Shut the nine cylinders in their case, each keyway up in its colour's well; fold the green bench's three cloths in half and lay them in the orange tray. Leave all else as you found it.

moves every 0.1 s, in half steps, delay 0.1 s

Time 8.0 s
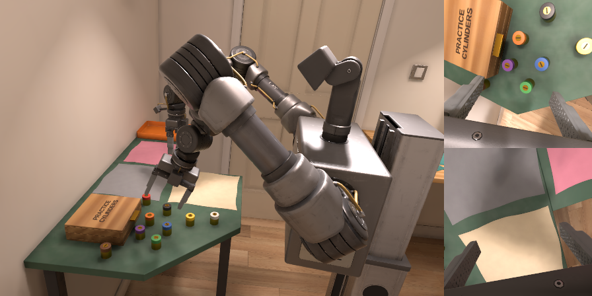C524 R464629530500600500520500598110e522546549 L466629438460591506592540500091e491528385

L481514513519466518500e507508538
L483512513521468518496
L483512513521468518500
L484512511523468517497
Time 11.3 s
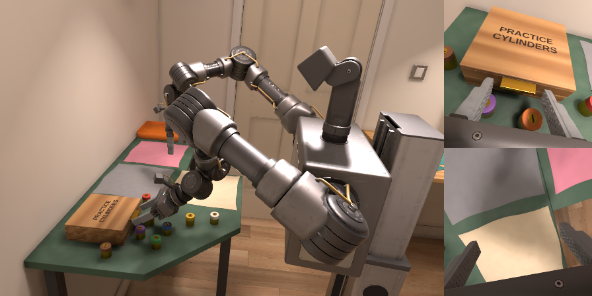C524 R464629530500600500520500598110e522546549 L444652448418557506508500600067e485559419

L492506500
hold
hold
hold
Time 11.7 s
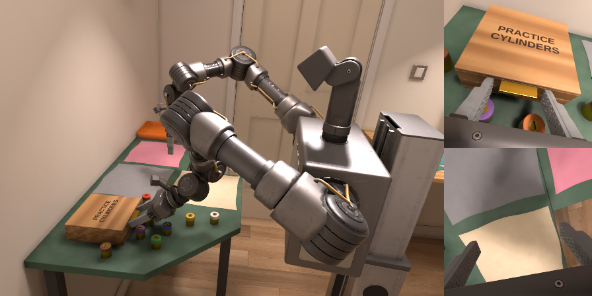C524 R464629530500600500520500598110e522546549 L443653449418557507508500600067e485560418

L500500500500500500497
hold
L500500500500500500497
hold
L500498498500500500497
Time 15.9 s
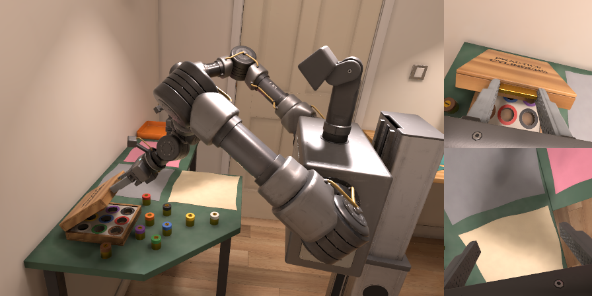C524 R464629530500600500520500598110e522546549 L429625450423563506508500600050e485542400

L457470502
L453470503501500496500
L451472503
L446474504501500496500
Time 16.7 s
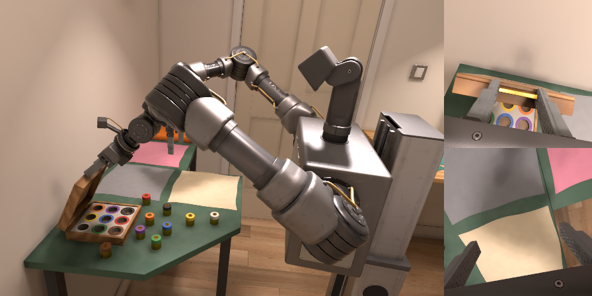C524 R464629530500600500520500598110e522546549 L411614451426567506508500600050e482543395

L446496504500500498500
L451500503500500498500
L455504504500500498500e484532509
L459506502500500498500e482536509
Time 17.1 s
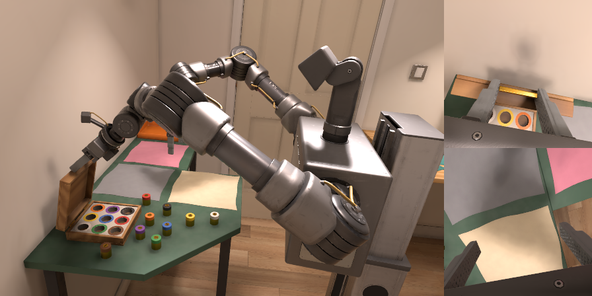C524 R464629530500600500520500598110e522546549 L401612452427568506508500600050e480546396

L461508503500500498500
L467510502
L475510501500500498500
L486510501
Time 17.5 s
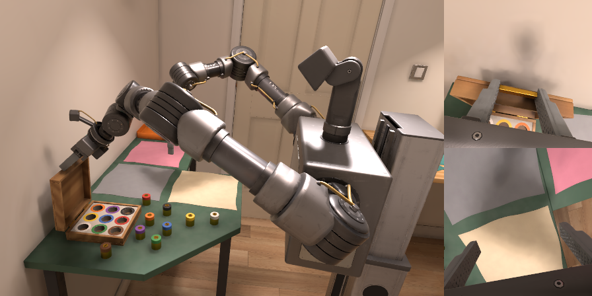C524 R464629531500600500520500598110e522546549 L394612453428569506508500600050e478552398

L492510500500500498500
hold
hold
hold
L494504499
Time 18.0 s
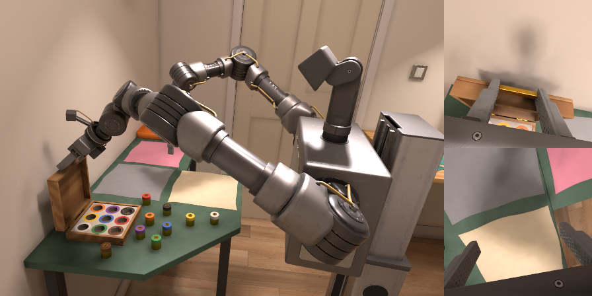C524 R464629531500600500520500598110e522546549 L393612453428569506508500600050e478553399

L488500500
L482500501500500498500e494518509
L477500502e494524511
L478502500500500500500
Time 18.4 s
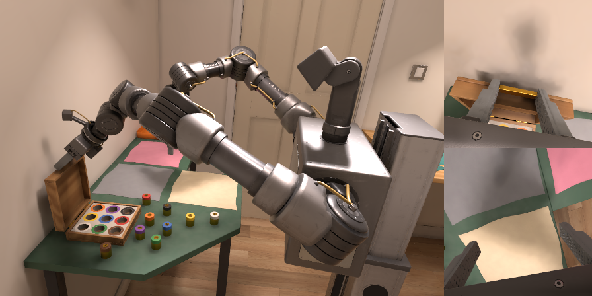C524 R464629531500600500520500598110e522546549 L390612453429570506508500600050e477556401

L480502500500500500500
L484502501
L488502500
L492500500
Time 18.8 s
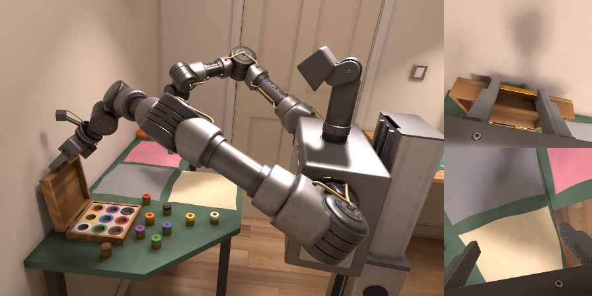C524 R464629531500600500520500598110e522546549 L387613453430571506508500600050e477559404

hold
hold
hold
L502498500500500500516
hold
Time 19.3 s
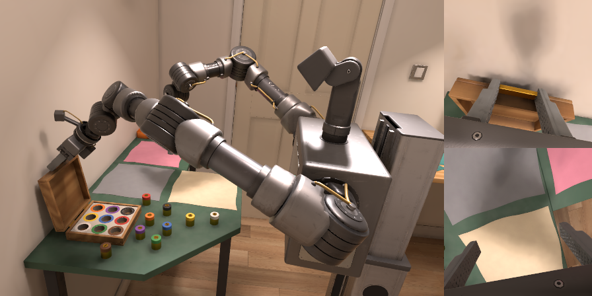C524 R464629530500600500520500598110e522546549 L386613453429571506508500600050e477560404

hold
hold
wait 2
L511492498
L525484497
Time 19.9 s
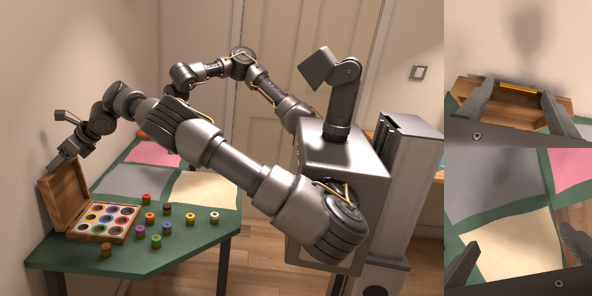C524 R464629530500600500520500598110e522546549 L386613453430571506508500600066e477559404

L543482498501502496500
L559486499500506492497
L575498500498510489500
L584508500496510487500
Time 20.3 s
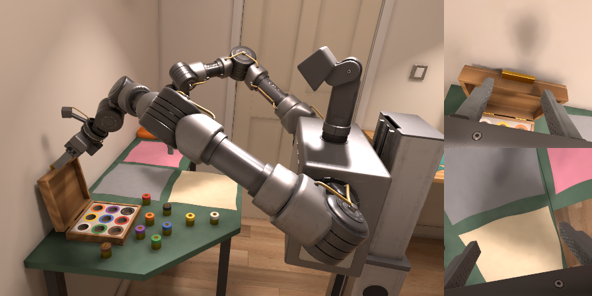C524 R464629530500600500520500598110e522546549 L395610453432573507511500599063e478552397

L589520501497510485500
L593526503499510486497
L593532505498510487500
L591534505498510487497
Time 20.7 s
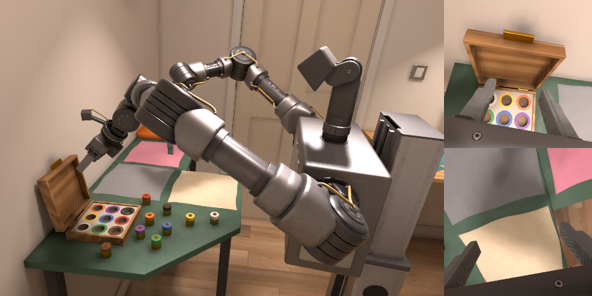C524 R464629530500600500520500598110e522546549 L410613453438578510517500599060e478548392

L589536505498508489500
L587536504498508489500e501492492
L578534505498506489500
L564528504498506491500
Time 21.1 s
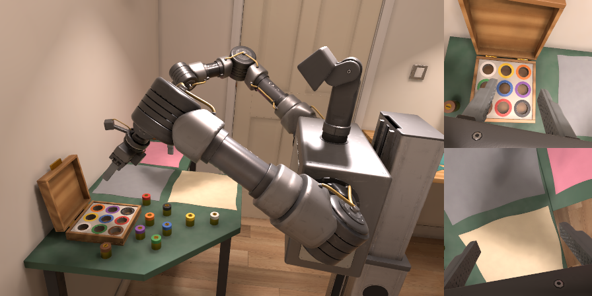C524 R464629530500600500520500598110e522546549 L429620454444582513523500597057e478546388

L540520504
hold
L504502501500500498500
hold
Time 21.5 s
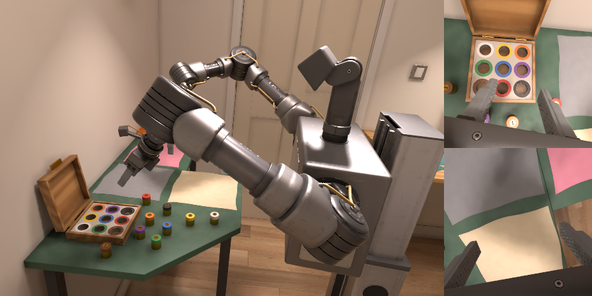C524 R464629530500600500520500598110e522546549 L436624455447584514525500597057e477547388

hold
L522502500500504500497
L547504501500506498500
L573508502498510498500
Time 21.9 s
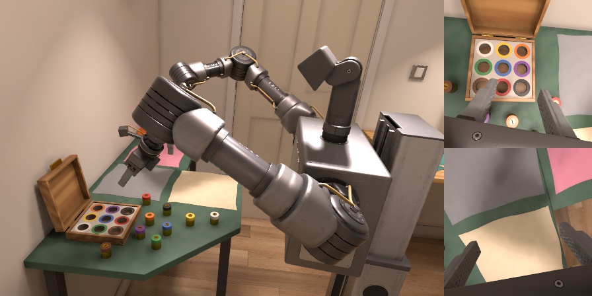C524 R464629530500600500520500598110e522546549 L437624455448584514526500597057e477546388

L587512504498512498497
L597516506498514498500
L600520507499516496500e521476520
L602522509497516495500e525474529
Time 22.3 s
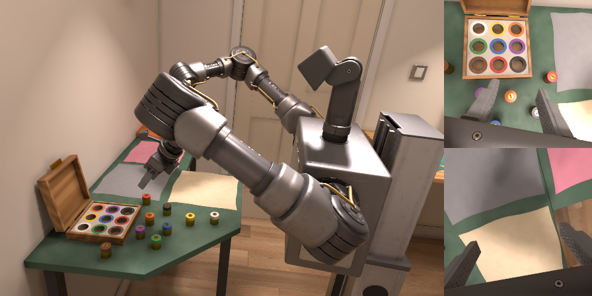C524 R464629530500600500520500598110e522546549 L453626456450585518533500594052e479545389

L602526507497516495497e524482535
L604530510499516496500
L600532511499516496497
L598538510497518495500
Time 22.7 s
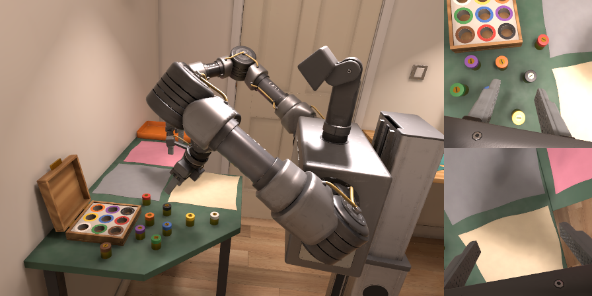C524 R464629531500600500520500598110e522546549 L473631457454586522543500590049e483541395

L598542510497520495500
L592548511499520496500
L586550510499520496500
L570552507499514496500
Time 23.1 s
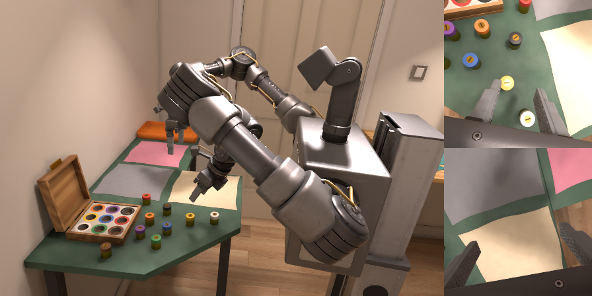C524 R464629531500600500520500598110e522546549 L492639459459587526554500584046e486543406

L554550504e520524557
L534544502
L522534500
L508518500
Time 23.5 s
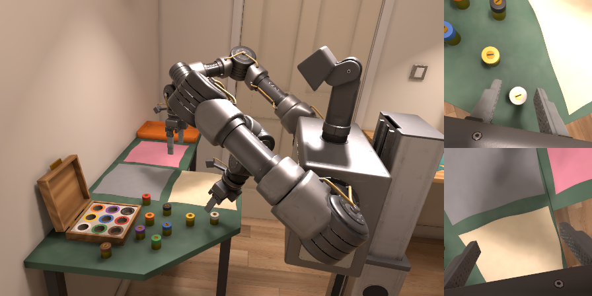C524 R464629531500600500520500598110e522546549 L503649461462588528559500581046e490549418

L502508498
L500500500500502500500
hold
hold
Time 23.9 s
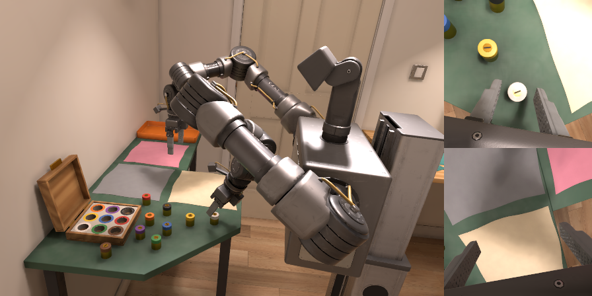C524 R464629530500600500520500598110e522546549 L504651460462588528559500580046e490550419

hold
L500508500
L500518500500500500497
L500526500
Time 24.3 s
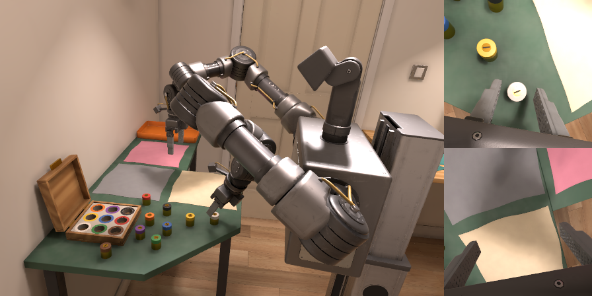C524 R464629530500600500520500598110e522546549 L504652461462588528560500580046e490551419

L500526500
L500522500
L500516500
L502510498
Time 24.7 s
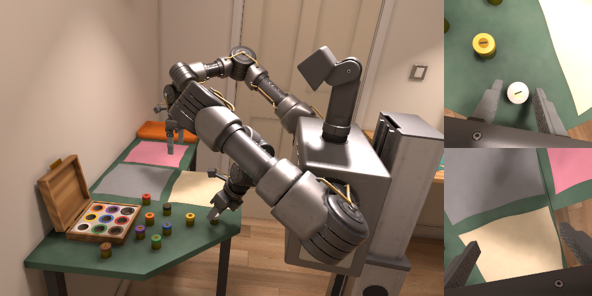C524 R464629531500600500520500598110e522546549 L504656461462588528560500580043e490555421

hold
hold
L500500500500500500494
hold
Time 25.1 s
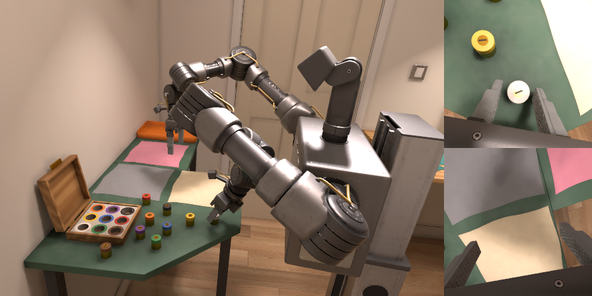C524 R464629530500600500520500598110e522546549 L504657461462588528560500580043e490556422

L500500500500500500494
L500498500500500500494
hold
L500498500500500500494
L500500500500500500494
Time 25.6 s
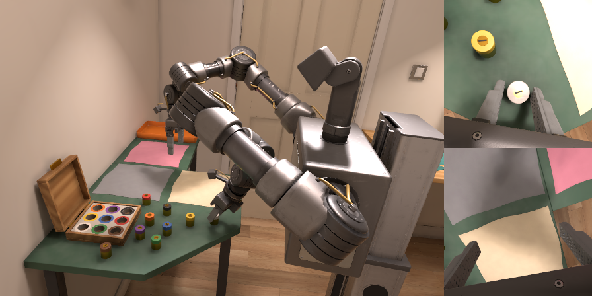C524 R464629530500600500520500598110e522546549 L504657461462588528560500580031e490556422

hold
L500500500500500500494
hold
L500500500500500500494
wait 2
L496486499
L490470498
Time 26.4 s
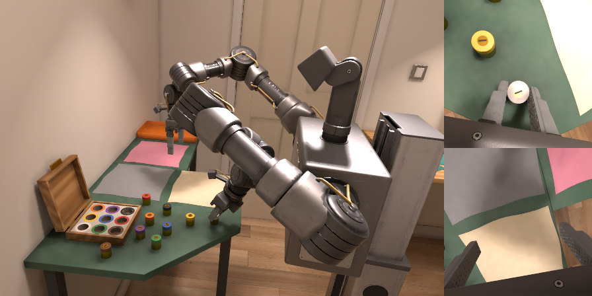C524 R464629531500600500520500598110e522546549 L504657461462588528560500580028e489555422

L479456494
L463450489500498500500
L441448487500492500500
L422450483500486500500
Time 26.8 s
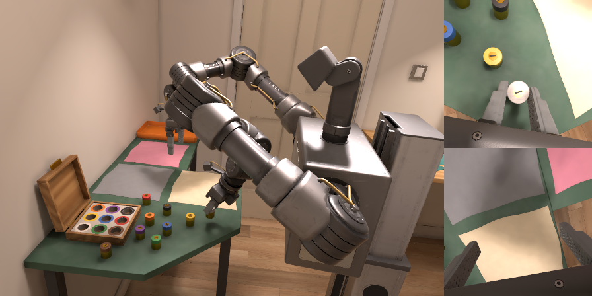C524 R464629530500600500520500598110e522546549 L498648459462588527558500581028e486549412

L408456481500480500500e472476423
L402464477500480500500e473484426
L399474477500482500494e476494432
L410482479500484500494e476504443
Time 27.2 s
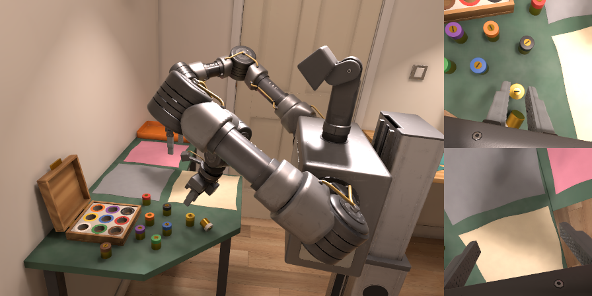C524 R464629530500600500520500598110e522546549 L479640455459589522548500588019e480546397

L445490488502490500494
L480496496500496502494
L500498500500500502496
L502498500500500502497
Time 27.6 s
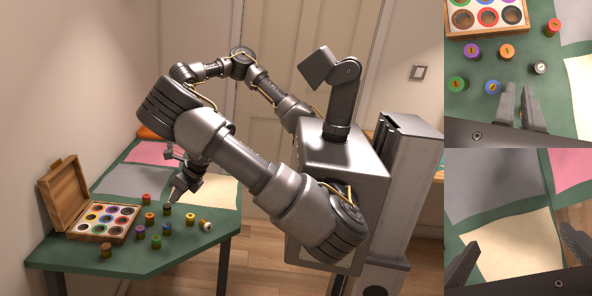C524 R463629530500600500520500598110e522546549 L472639454458588521544500590008e478547392

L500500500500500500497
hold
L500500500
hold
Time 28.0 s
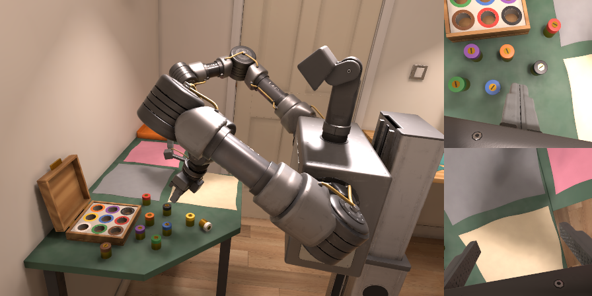C524 R464629530500600500520500598110e522546549 L472639454458588520544500590000e479547393

L502498500498506502507
L506500499493518505500
L511500498487530506509
L513500498484536507500
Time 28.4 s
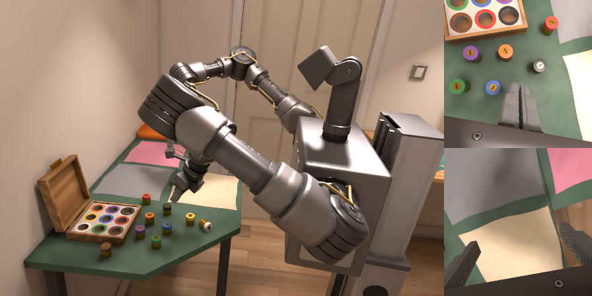C524 R464629530500600500520500598110e522546549 L473639454458588521550504586008e479546393

L514498499484538507504
L514498499484538509500
L515498497484540509504
L515500497484540509500
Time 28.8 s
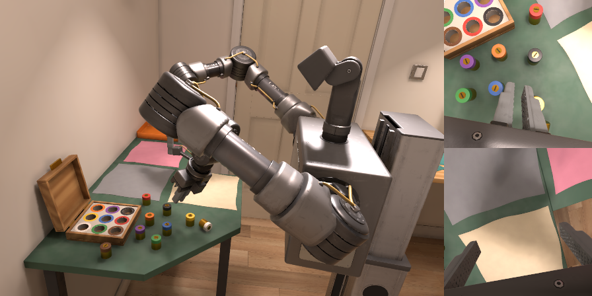C524 R464629530500600500520500598110e522546549 L475639453458588522570516570016e479545393

L514500499484538509504
L513500498484538509500
L514500499484540509504
L514500499484540509500e507490503
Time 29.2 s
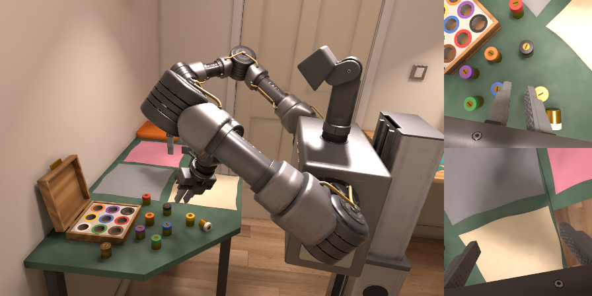C524 R464629530500600500520500598110e522546549 L478639453459588523584527547024e480545394

L514500499484538509504
L514502499484538509500
L514502499484538509504
L514502499484538509500
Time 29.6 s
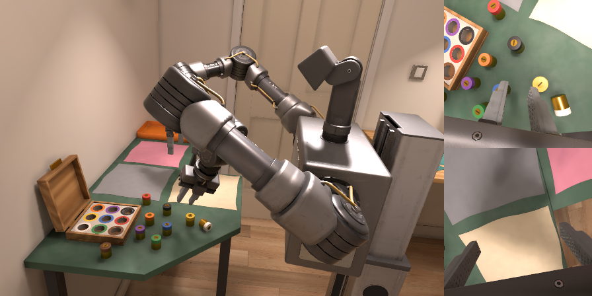C524 R464629530500600500520500598110e522546549 L481639453460588524591536520032e481543394

L515502497484538509504
L515504497484538509500
L514504499484540509504
L514504499484540509500
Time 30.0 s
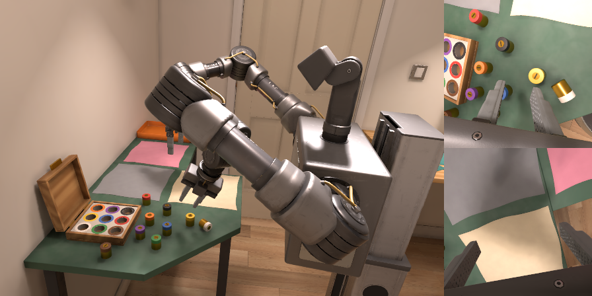C524 R464629530500600500520500598110e522546549 L484639452460588525590543492040e482543395

L514504499484538509504
L514504499486538510500
L514504499486538510504e507494505
L513504498486538512500e507494507
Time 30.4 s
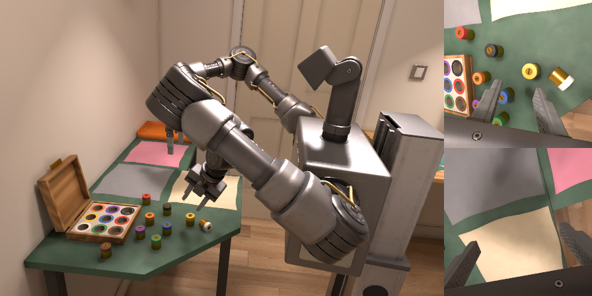C524 R464629530500600500520500598110e522546549 L486640452461588526581546465048e482543396

L513504498484538511500
L514504499486540512500
L513506498486538512500
L513506498486538512500
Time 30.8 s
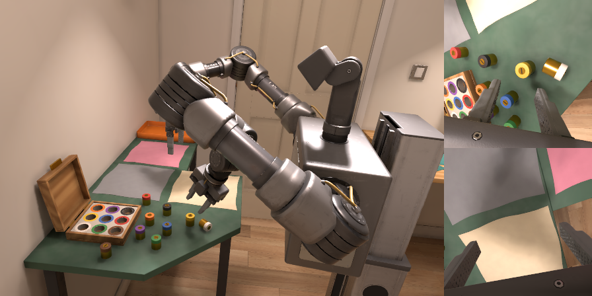C524 R464629530500600500520500598110e522546549 L489641452462588528563547438048e483543398

L513506498486538512500
L513506498488538512500
L513506498487538514500
L510506500487538516500
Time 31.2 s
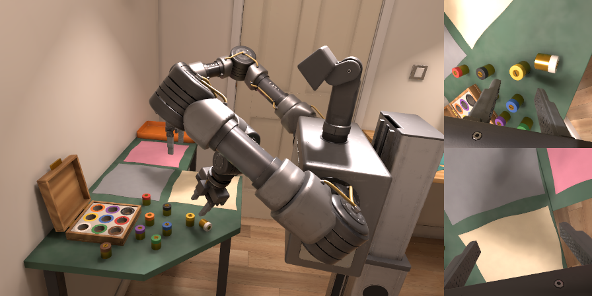C524 R464629530500600500520500598110e522546549 L491642452462588529544545422048e483543399

L512508500487538516500
L510508500487538514500
L510508500487538514500e506502513
L511508498487538516500
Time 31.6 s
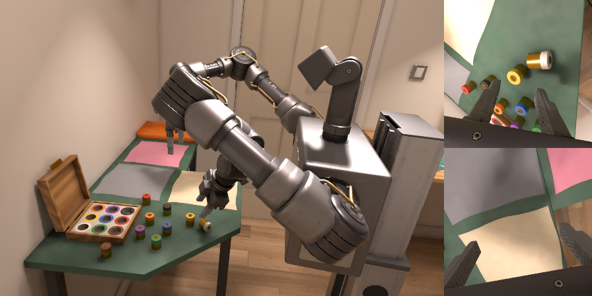C524 R464629531500600500520500598110e522546549 L493644452461586532517541410048e483545402

L511508498488538518500
L510508500488536518500
L508510500487536516500
L508510500487536516500
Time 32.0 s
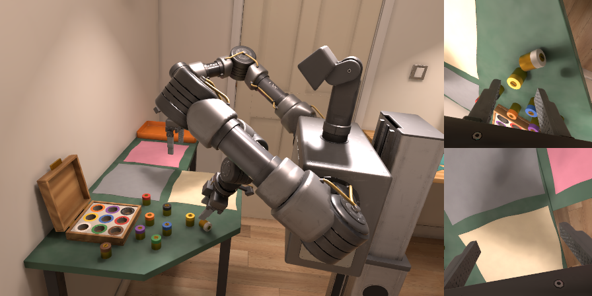C524 R464629530500600500520500598110e522546549 L495646452459584535489533406048e485545405

L508510500487536516500
L508510500486538518500
L508512500486538518500
L508512500486536518500
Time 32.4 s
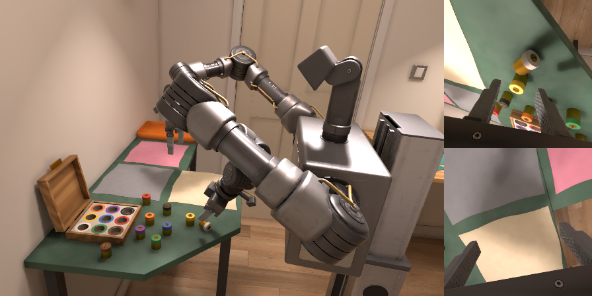C524 R464629530500600500520500598110e522546549 L497648451459583537463522410048e485548408

L506512499486536518500e510502520
L506512499484536517500e519490520
L506512499485534515500e517494517
L506512499487530514500e504504511
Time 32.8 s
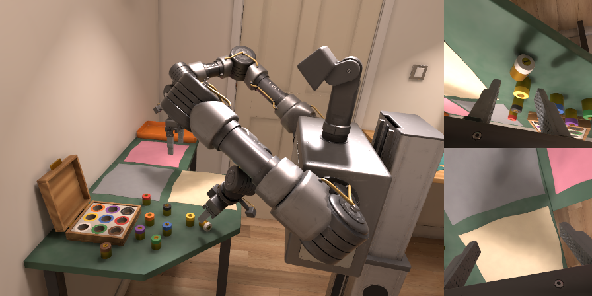C524 R464629530500600500520500598110e522546549 L498650451458582539440508421048e486549412

L504508499490522508500
L500504498495512505500
L500500500
hold
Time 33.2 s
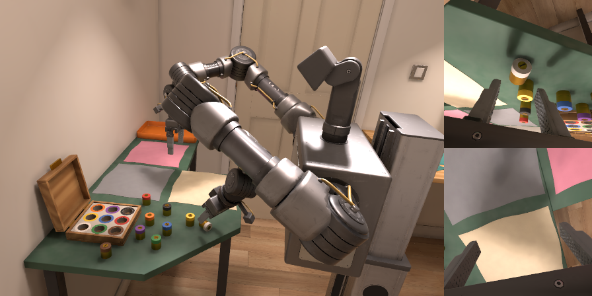C524 R464629530500600500520500598110e522546549 L499651451459582540430500429048e487550413

hold
L498508500
L498518502500500500497
L498526502500502500500
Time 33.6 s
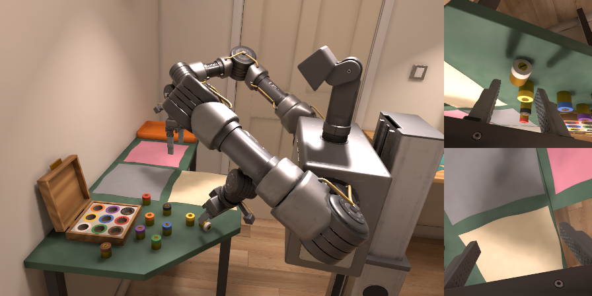C524 R464629530500600500520500598110e522546549 L499652451459582540430500429048e487550414

L500528502
L500526502500502500500
L500526502500502500497
L498520502
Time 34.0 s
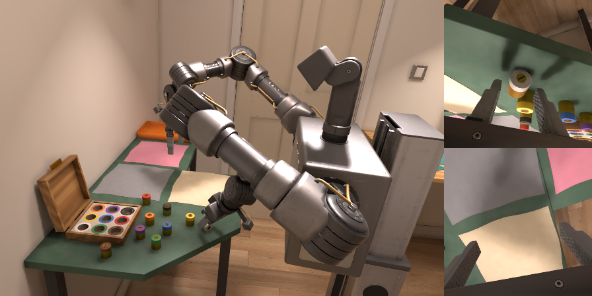C524 R464629530500600500520500598110e522546549 L498658452460582541429500430042e485556416

L498516500
L498508500
hold
hold
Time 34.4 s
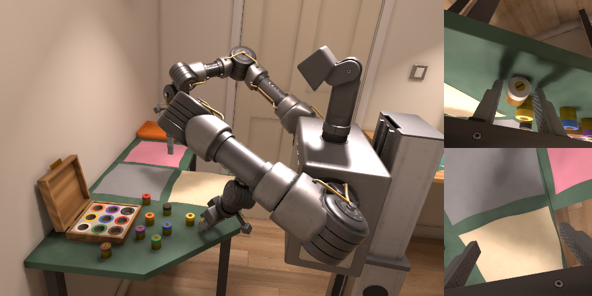C524 R464629530500600500520500598110e522546549 L498660452460582541429500430042e483560416

L502500500500500500460
L502500500500500500460
L500500500500500500460
L500500500500500500471
hold
